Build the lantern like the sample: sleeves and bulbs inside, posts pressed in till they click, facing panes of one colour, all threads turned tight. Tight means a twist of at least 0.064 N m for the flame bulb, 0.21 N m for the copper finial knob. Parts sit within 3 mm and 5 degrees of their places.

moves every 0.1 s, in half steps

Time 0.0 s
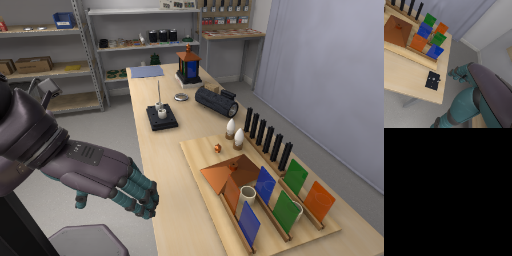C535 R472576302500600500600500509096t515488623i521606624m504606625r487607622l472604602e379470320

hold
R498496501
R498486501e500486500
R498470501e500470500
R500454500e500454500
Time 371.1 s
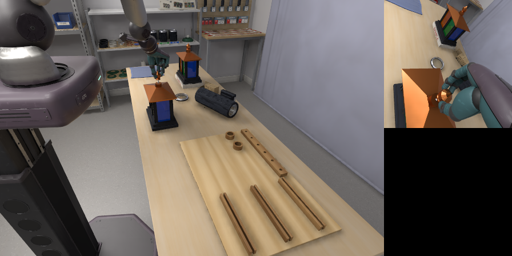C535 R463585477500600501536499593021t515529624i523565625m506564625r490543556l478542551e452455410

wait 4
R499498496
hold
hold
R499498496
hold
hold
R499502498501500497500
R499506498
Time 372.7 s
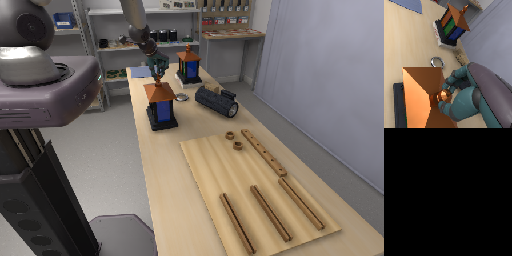C535 R463587477501600501536498593021t515529624i523565625m506564625r490543556l478542551e453456411

R499512498
R499508496
R499498498
hold
hold
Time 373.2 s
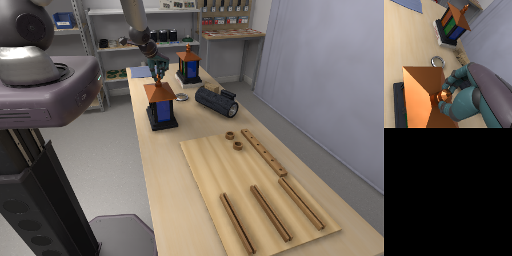C535 R463588477501600501536498593021t515528624i523565625m506564625r490543556l478542551e453457412

hold
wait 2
R499498496499502498500
R499498496498512501500
R499500498499528503500
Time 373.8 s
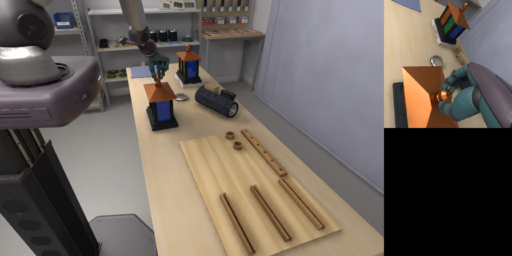C535 R463588477501600501539499592021t515529624i523565625m506564625r490543556l478542551e452457413

R499500498499548503500
R499500496498564501500
R499500496497572499500
R499498496499568498500e337518554
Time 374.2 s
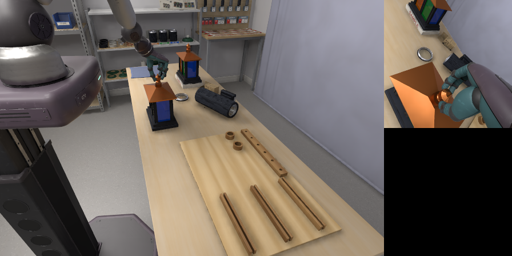C535 R463589477500600499569501572021t515529624i523565625m506564625r490543556l478542551e433456421

R497498499502560499500
R500498500502552499500e416520525
R500498500502550499500e474512511
R500498500500560500500e529508505
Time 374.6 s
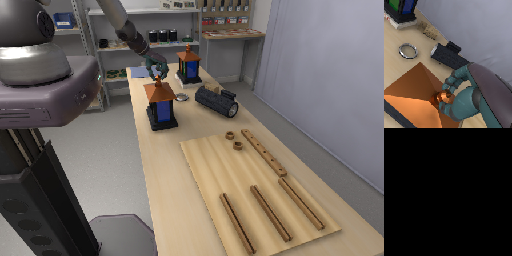C535 R463588477501600500588499547021t513528624i523564625m506564625r490543556l478542551e416459426

R501498497500582500500
R501498497498600501500
R499498496498610501500
R496498495498594501500
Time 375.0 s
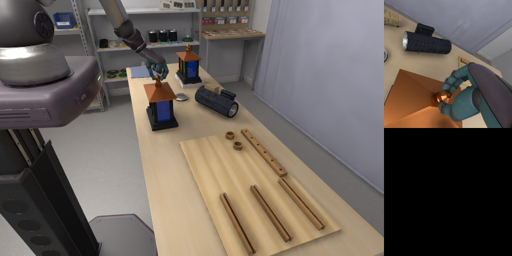C535 R463588477501600500600499494021t513528624i523564625m506564625r490543556l478542551e423462428

R496498495499560503500
Rt502506499i500498500m500497499
R499498496500510500500t499499500i500499500m500499500
Rt499497500i500501500m500502500
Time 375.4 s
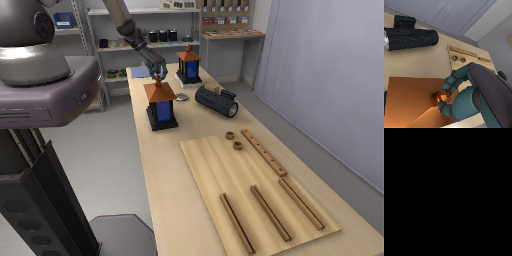C535 R463588477500600499597500475023t514527625i524565626m506565626r490543556l478542551e426465430

Rt499495500i499503500m500504500
Rt500495500i500505500m500506500r500499502l500499501
Rt501497500i500505500r500498505l500500503
Ri500503500r500499504l500499504
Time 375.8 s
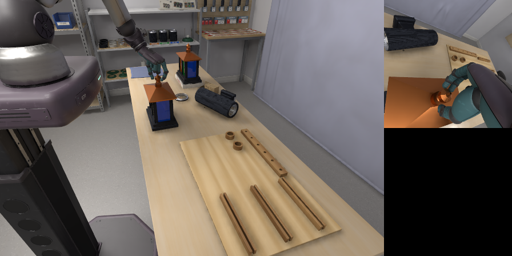C535 R463588477500600499597500475033t514522624i523571626m506571626r490542559l478541553e425465430

Rt501500500i500501500r500497504l501497504
R499498498500498500500r500498504l501498504
R499498498501486502500m501500500l501499504
R502498499503470501500r500500502
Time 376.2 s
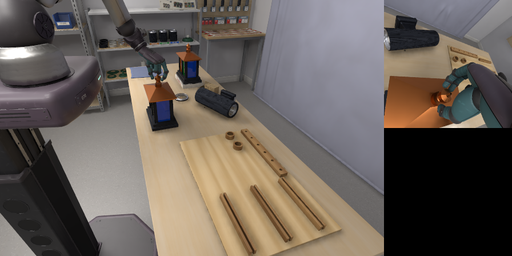C535 R463588477500600499598500479034t514522624i523571626m506571626r490540564l479539558e425465430

R504498499503434501500r500500502e485474482
R502496499502406499500
R497496497500404500500r500501502
R494498496500424500500
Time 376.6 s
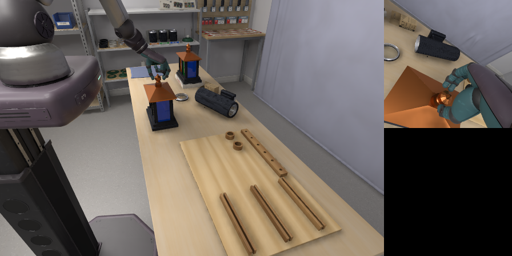C535 R463588477500600500596500527034t514522624i523571626m507571626r490540566l479539559e423460426

R497500497500442500500e472492493
R499500498500450500500e460500501
R499500496500452500500
R498500494500452500500e516492492
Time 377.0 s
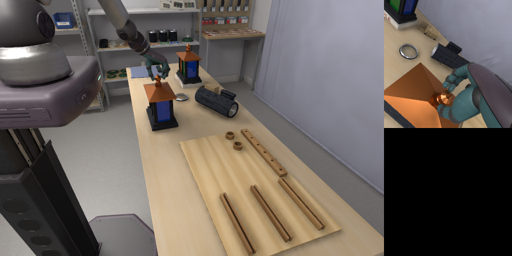C535 R463588477500600500584500554034t514522624i523571626m507571626r490540566l479539559e418459425

R498500494498448501500e585484477
R501500496500442500500
R502496499502438499500
R500496500503436501500
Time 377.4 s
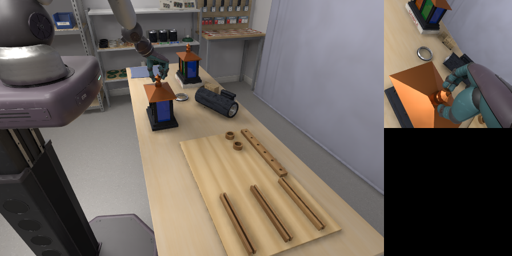C535 R463589477500600499562501579034t514522624i523571626m507571626r490540566l479539559e434456420

R496496501503424501500
R496498499501412502500
R497498499501398502500
R500496500503388501500
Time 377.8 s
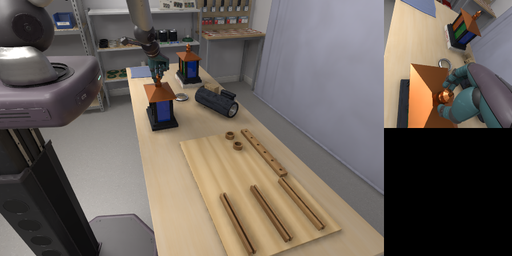C535 R462589477499600498523502597034t514522624i523571626m507571626r490540566l479539559e459459409

R504494499503380501500
R506494500504374501500e671630383
R508494499504368501500
R506494500504366501500
